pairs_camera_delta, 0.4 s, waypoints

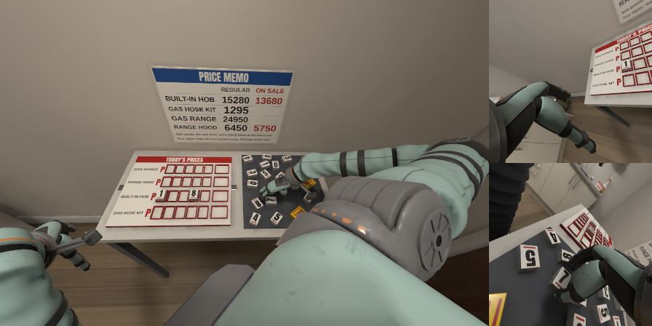R 103 131 677, -5 66 75, -100 -2 -5, 47, tips 13 9 104, 18 69 105, 4 69 105. L -347 174 376, -5 66 75, 73 54 -42, 81, tips 13 10 103, 18 -89 104, 3 -90 105. Base. Head -47 47. Camera 632, 5 -65 -76

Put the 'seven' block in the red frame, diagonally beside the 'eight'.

R: position x=+0 y=+10 z=+10 grip=-6 thumb thumb_x=+0 thumb_y=+3 thumb_z=+0 index index_x=+0 index_y=-3 index_z=+0 middle middle_x=+0 middle_y=-2 middle_z=+0 | L: position x=-1 y=+0 z=+0 rotation rx=+0.1 ry=+0.0 rz=+0.0 | base forward=+0 left=+0 turn_left=+0.0
